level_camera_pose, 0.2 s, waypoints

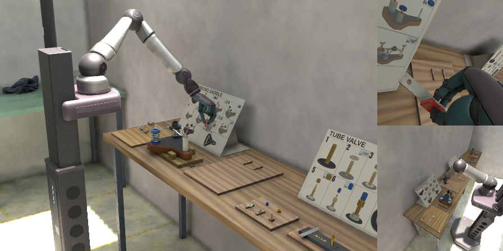R 81 686 2100, -3 98 -20, 99 0 -17, 5, tips 15 36 124, 23 56 126, 6 56 125, -10 43 56, -22 42 51. Base. Camera 867, 0 32 95, 100 1 0
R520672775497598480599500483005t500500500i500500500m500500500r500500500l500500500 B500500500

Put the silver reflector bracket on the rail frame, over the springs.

R506666783492598480593500463000t501516494i498492497m500492496
